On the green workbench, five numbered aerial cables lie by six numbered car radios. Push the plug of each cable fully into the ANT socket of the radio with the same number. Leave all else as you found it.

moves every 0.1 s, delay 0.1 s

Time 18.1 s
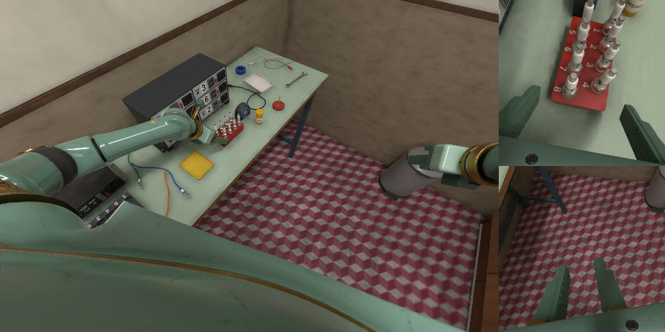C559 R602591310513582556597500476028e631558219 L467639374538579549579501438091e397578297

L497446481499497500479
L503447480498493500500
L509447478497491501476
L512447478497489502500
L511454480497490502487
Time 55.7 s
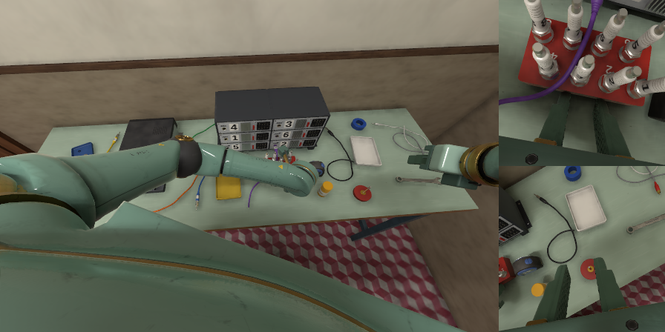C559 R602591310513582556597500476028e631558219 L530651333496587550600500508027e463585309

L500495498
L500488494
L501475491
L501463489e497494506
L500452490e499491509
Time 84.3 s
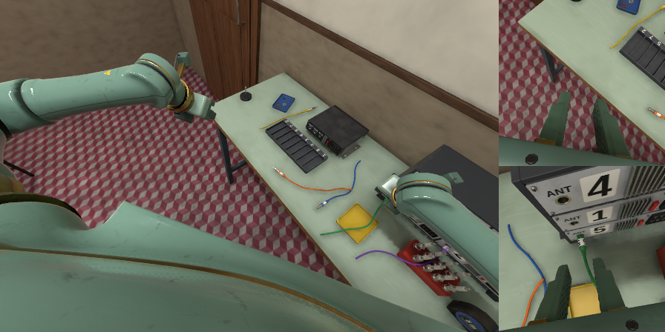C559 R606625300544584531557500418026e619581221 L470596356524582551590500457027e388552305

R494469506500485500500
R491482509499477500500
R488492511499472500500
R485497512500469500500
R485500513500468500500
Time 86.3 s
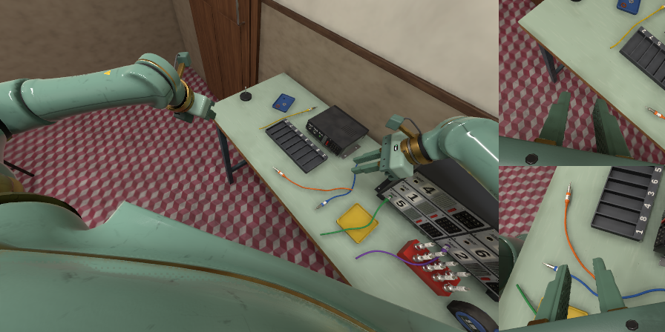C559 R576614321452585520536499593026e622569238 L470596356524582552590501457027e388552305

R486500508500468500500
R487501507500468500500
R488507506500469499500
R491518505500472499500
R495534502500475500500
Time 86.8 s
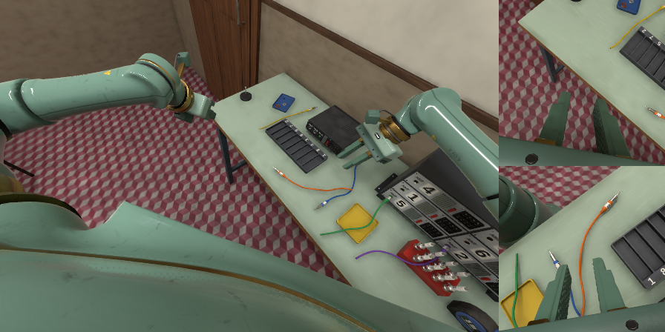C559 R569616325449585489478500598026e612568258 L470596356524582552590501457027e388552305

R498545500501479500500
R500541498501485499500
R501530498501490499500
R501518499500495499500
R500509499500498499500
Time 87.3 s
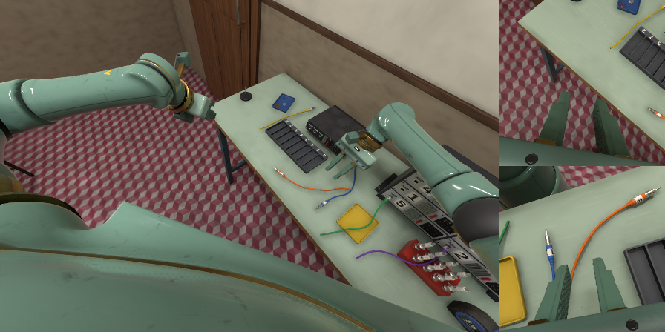C559 R569634324455585474449499586026e598573268 L470596356524582551590500457027e388552305

R500503500
hold
hold
R500503494
R499507486
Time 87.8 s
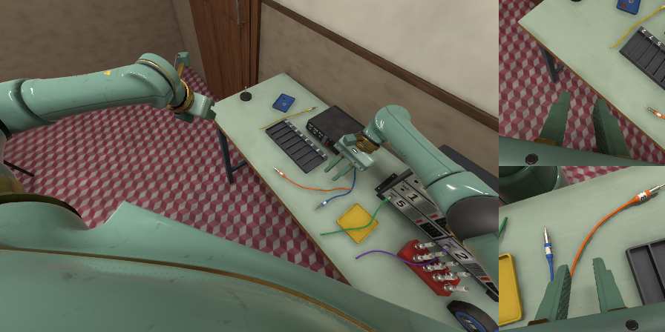C559 R569636324456586473448500586026e596573268 L470596356524582551590500457027e388552305

R498512477500499500500
R497516471
R497518469500499500500
R498518471
R499518480
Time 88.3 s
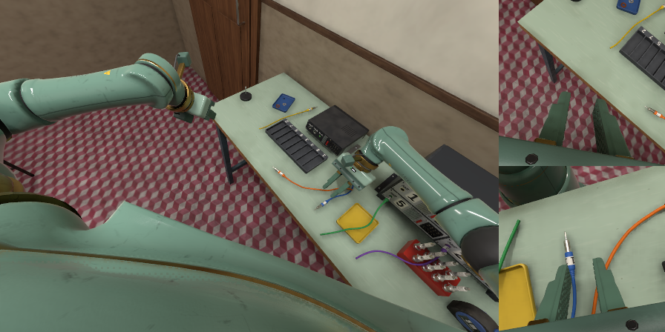C559 R568644311456586473447500585026e602580258 L470596356524582551590500457027e388552305

R499517489500500500500
R499514496
R499510498
R500505499
hold
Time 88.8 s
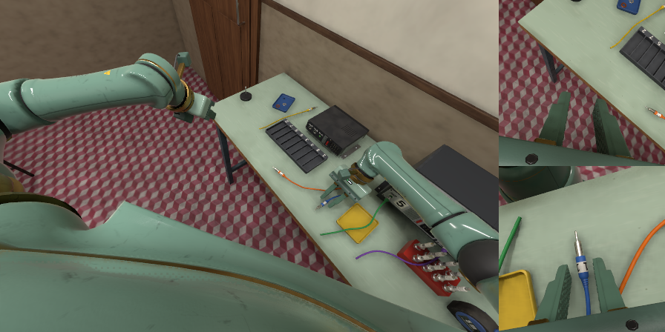C559 R567651307456586473447500585026e602584253 L470596356524582551590500457027e388552305

hold
R499502500
R499504500
R499505499
R499505499500501500489
hold
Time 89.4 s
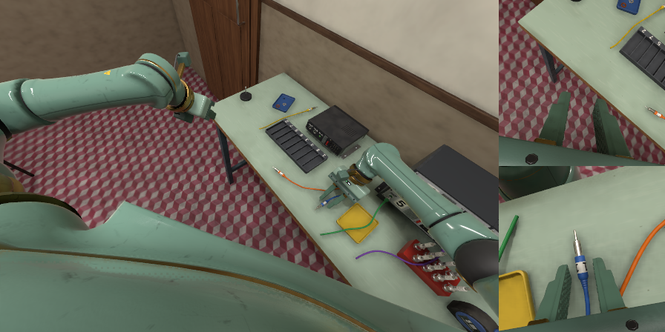C559 R567653307456586473447500585026e601584253 L470596356524582551590500457027e388552305

R499501500
hold
R499500499500500500485
hold
hold
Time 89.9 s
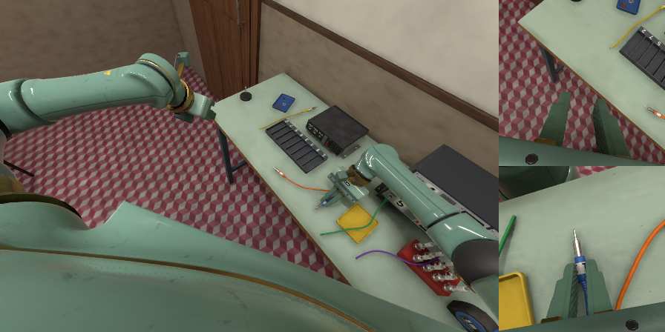C559 R567654307456586473448500585010e601585253 L470596356524582551590500457027e388552305

R500497500
R500491500
R500479500
R501466499
R501453500
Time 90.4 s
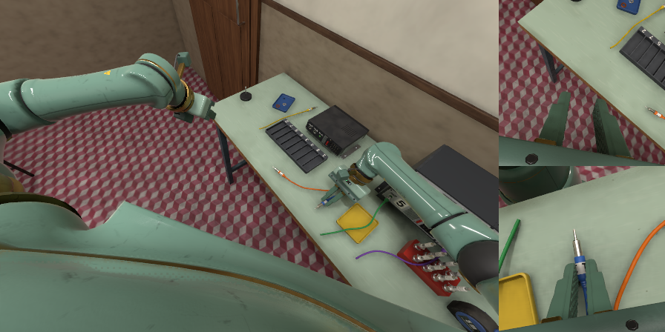C559 R566650307456586474448500585010e603583252 L470596356524582551590500457027e388552305

R500445499
R500440499
R501442499499502501500
R504453500499509501500
R507466501499517501500
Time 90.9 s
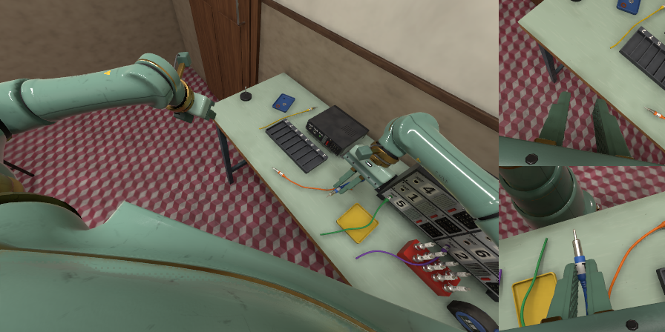C559 R567622307456586475449499586010e614572252 L470596356524582551590500457027e388552305

R510478502499525501500
R513486502499530500500
R513491502500531500500
R514492502500531500500
R514491503500532501500
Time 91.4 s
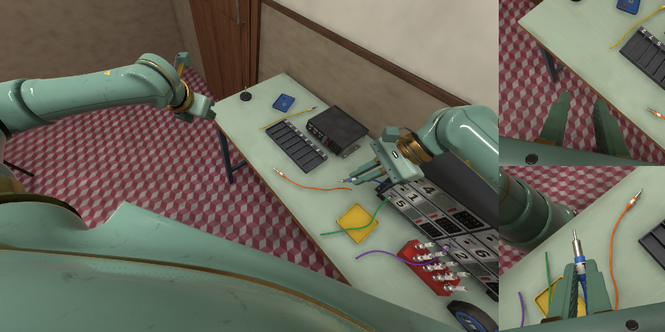C559 R572610308449586496492500600010e623566241 L470596356524582551590500457027e388552305

R515491503500532501500
R515491502500532500500
R516492502500532500500
R516492501500531500500
R517492501500531500500
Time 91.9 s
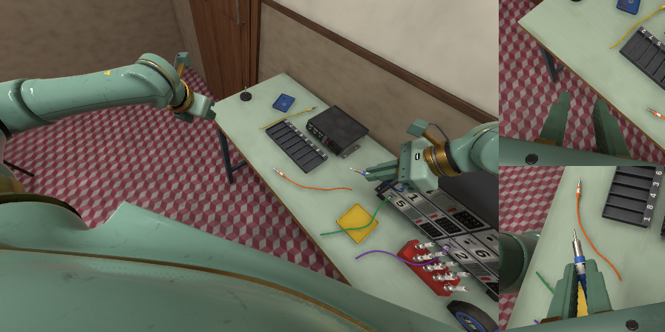C559 R580606309456586526550500587010e629562227 L470596356524582551590500457027e388552305

R517491501500532500500
R517491501500532500500
R517491501499531500500
R518492500499532500500
R518492500500532500500
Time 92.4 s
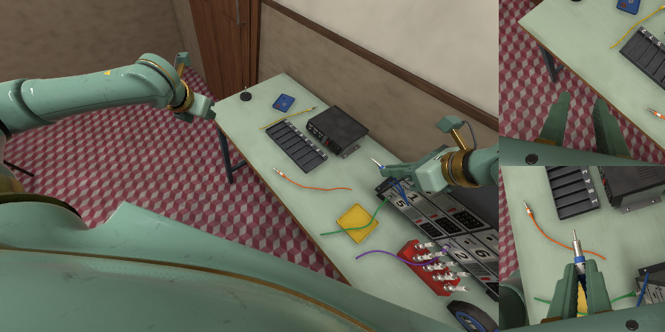C559 R589601310477586546589500545010e632557219 L470596356524582551590500457027e388552305

R518492499500532500500
R518492499500531500500
R516493498499529500500
R512494498499522500500
R508496499500514499500
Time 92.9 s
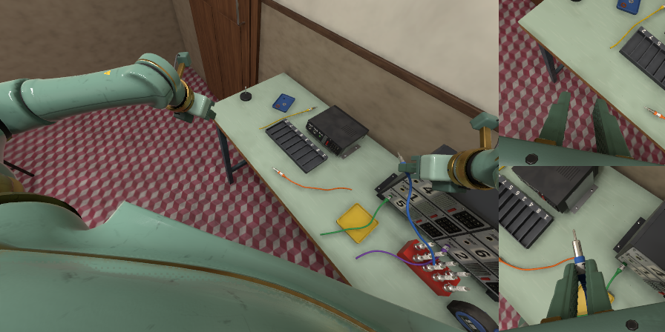C559 R599597309505586551599500490010e632555219 L470596356524582551590500457027e388552305

R504498499500507500500
hold
hold
hold
hold
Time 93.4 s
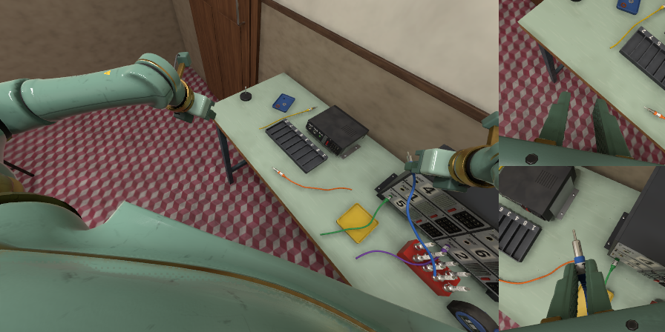C559 R601596309512586550597500476010e632555221 L470596356524582551590500457027e388552305

hold
hold
hold
hold
hold
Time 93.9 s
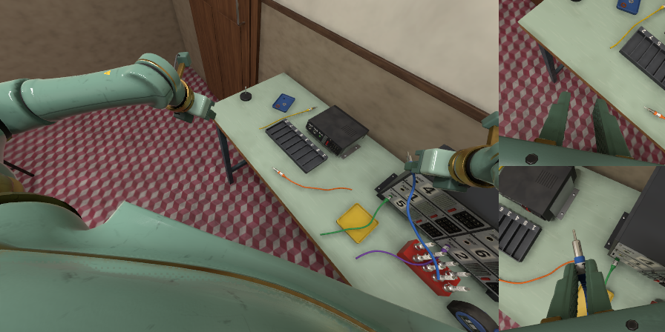C559 R601596309512586550597500476010e632555221 L470596356524582551590500457027e388552305

hold
R500506497500505500500
R500514494500510500500
R499525490500517499500
R500534485500524499500
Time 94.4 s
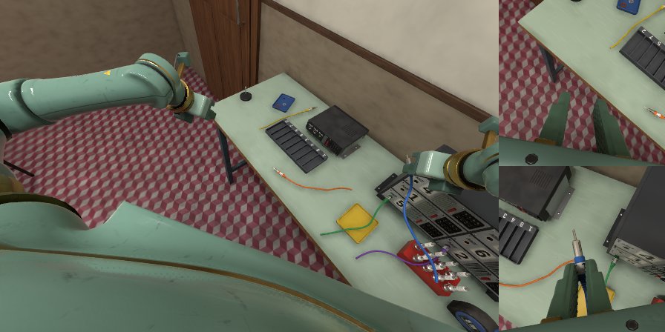C559 R601599308515586549595500470010e632557221 L470596356524582551590500457027e388552305

R500540482500529500500
R500542481500530500500
R501541483499528500500
R503536488499524499500
R509528496500517499500
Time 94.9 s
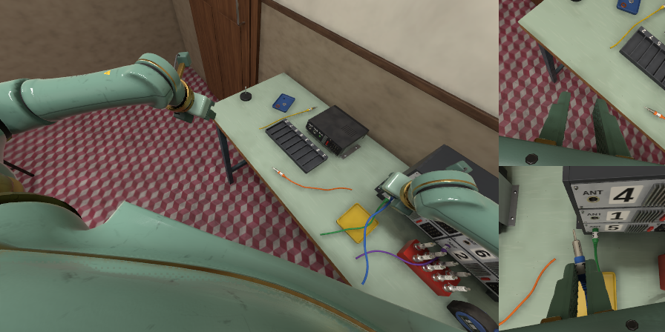C559 R601620300537586536570500428010e626570224 L470596356524582551590500457027e388552305

R512521503500509500500
R512512505
R509506505
R505502503501500500500
hold
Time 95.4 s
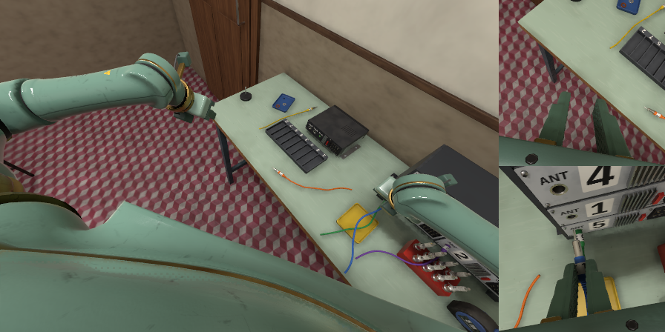C559 R606630300543586529557499418010e623574225 L470596356524582551590500457027e388552305

hold
hold
hold
R502500501
R504500502500501500500
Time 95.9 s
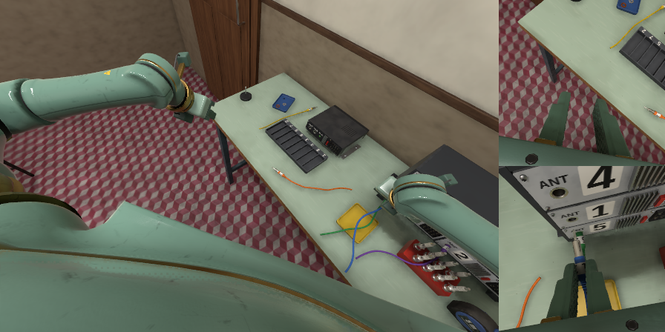C559 R607630301543585530557500418010e623574225 L470596356524582551590500457027e388552305

R505499503
R504499503
R504499503500500499500
R505499503
R505499503
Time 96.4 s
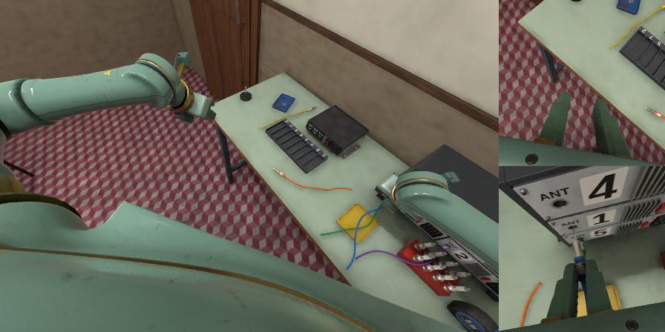C559 R609630302543585529556500417010e623574225 L470596356524582551590500457027e388552305

R504499503
R504500503
R504500503
R505499503
R504499503
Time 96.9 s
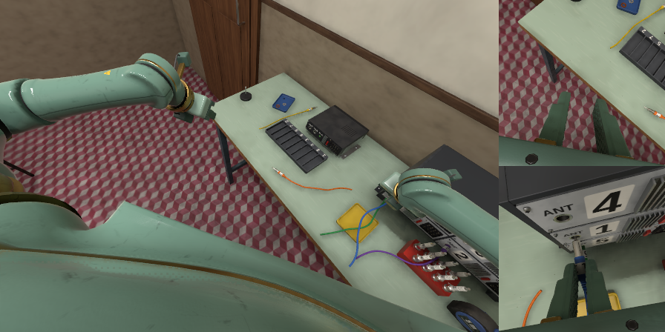C559 R611630304544585529556499417010e623573226 L470596356524582551590500457027e388552305

R505499503
R506499504
R507500504
R507500504
R507499504
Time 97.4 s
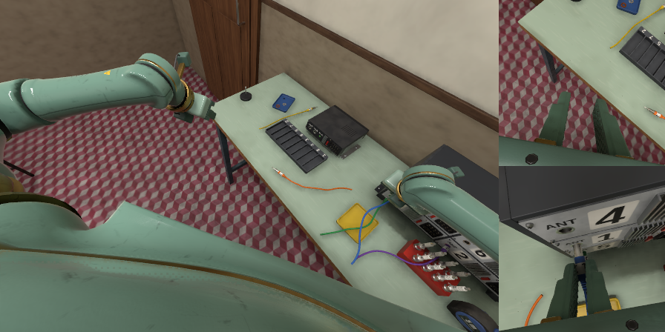C559 R613630305543585529556499417010e624573227 L470596356524582552590500457027e388552305

R508499505
R510500506
R511500507
R511500507
R510499507
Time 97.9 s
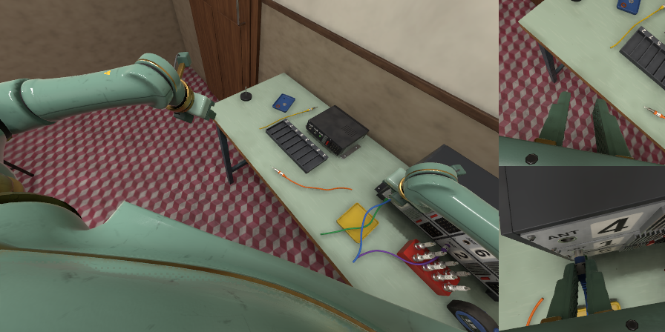C559 R615630307543586529557499418010e624573227 L470596356524582552590500457027e388552305

R510499506
R509499506
hold
hold
R504499502
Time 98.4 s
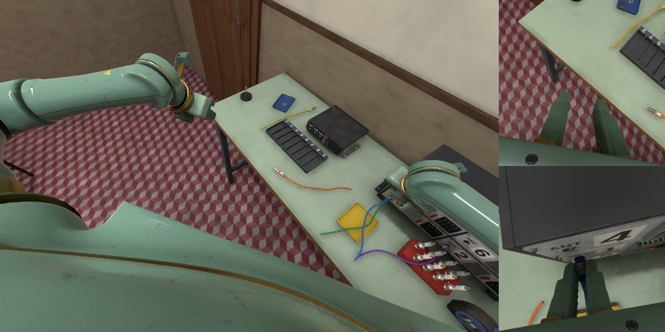C559 R617630308542586528557499418010e624572228 L470595356524582552590500457027e389552306

R500500499
R499499499
R499499499
hold
hold
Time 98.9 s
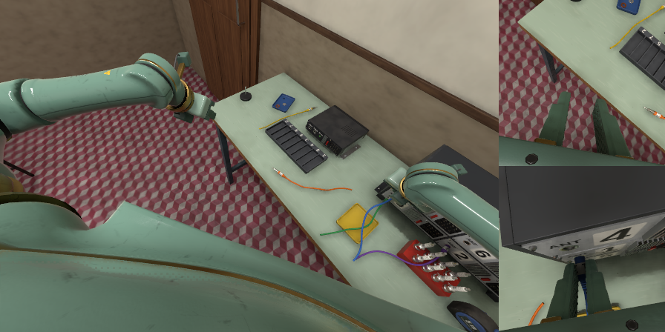C559 R616630307543585529556499417010e624573227 L470596356524582551590500457027e388552305

R499499499501500500516
hold
hold
hold
hold
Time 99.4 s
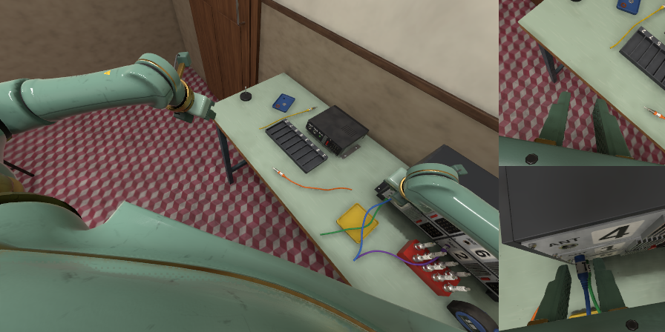C559 R616630307543585530557500418026e624573227 L470596356524582552590500457027e388552305

R498496498
R495491496
R490482492
R484474488
R482472487
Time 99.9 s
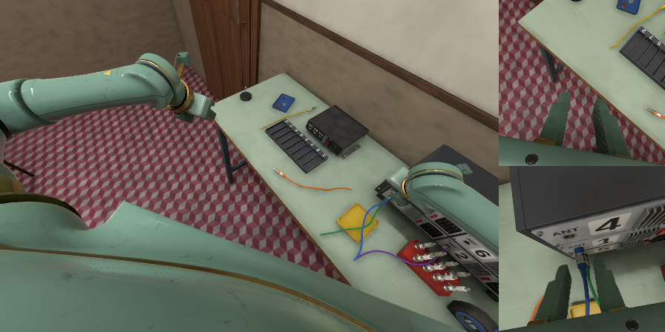C559 R612624304543585530557500418026e624572226 L470596356524582551590500457027e388552305

R483476488e503493503
R489485492
R495494497
R499499500499500500500
hold
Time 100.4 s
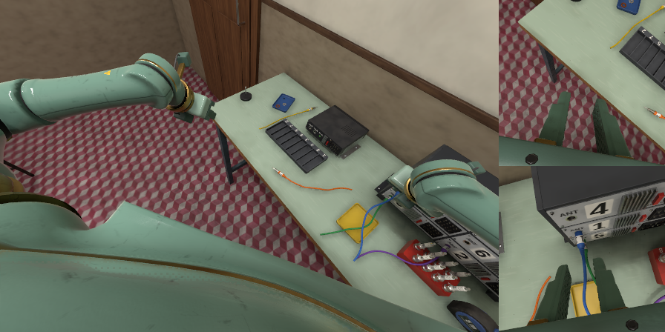C559 R606616300543585530556500417026e626569226 L470596356524582551590500457027e388552305

hold
R495500502500497500500
R489501507500492500500
R479502514501484500500
R470503521502477500500
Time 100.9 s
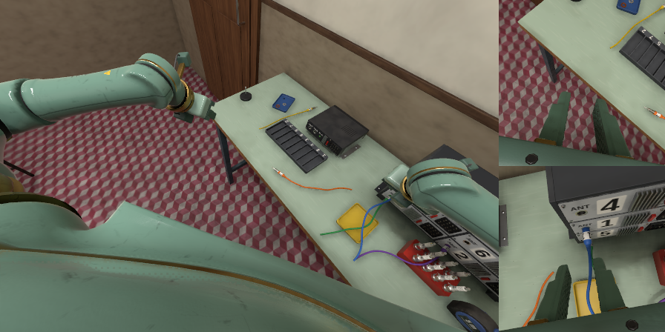C559 R603616303541585533563500422026e625570227 L470596356524582551590500457027e388552305

R463504525502472500500
R460505527501470500500
R459505527501469500500
R458505527502469500500
R457504526502469500500e493501518
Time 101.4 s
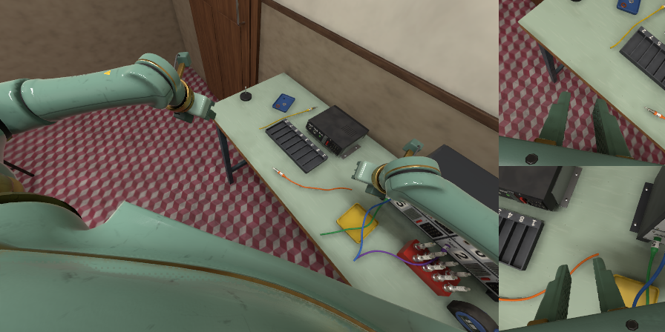C559 R583619316519584550593500464026e621574234 L470596356524582551590500457027e388552305

R457504525502468500500
R458504526502468501500
R458505525502469501500
R458506523502469501500
R460508522502468500500
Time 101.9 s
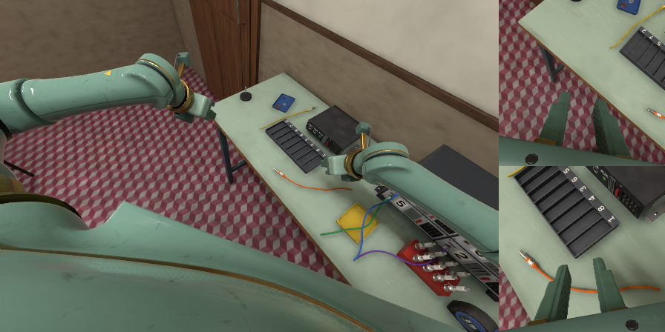C559 R561622330488583555598500520026e616575245 L470596356524582551590500457027e388552305

R468515517502469500500
R477524511501471500500
R487526505501476501500
R494523501501483501500
R498516499501490500500
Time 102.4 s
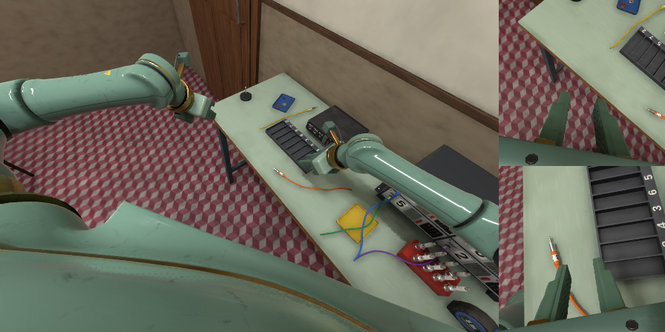C559 R548633337463582543576500565026e609575254 L470596356524582551590500457027e388552305

R500508499
R500503499500499500500
R500501499
hold
hold
R494503499500499500500
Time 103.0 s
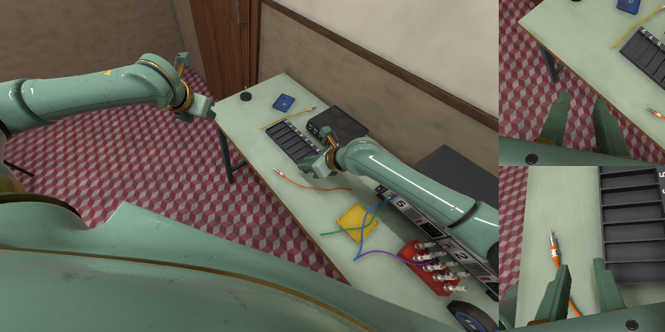C559 R548636336461582541572499570026e608576255 L470596356524582551590500457027e388552305

R487508499500498501500
R478514499500497501500
R473518498500497500500
R472519498500497500500
R475519498
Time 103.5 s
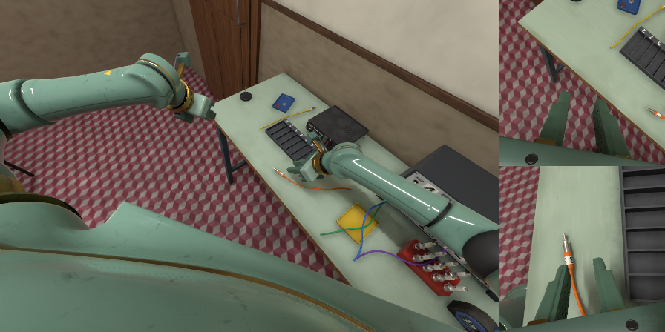C559 R538643336458582539568500573026e603580257 L470596356524582551590500457027e388552305

R484518499500499500500
R493517499
R499514499
R500509499
R500504500
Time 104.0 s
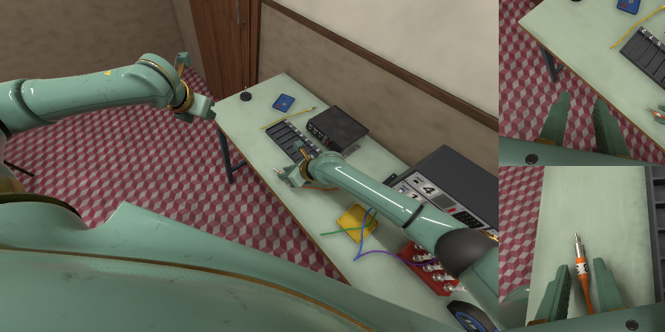C559 R532652336457582538567500574026e595585258 L470596356524582551590500457027e388552305

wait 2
R500500499
hold
R499503500
R499505500500501500488
R499503500
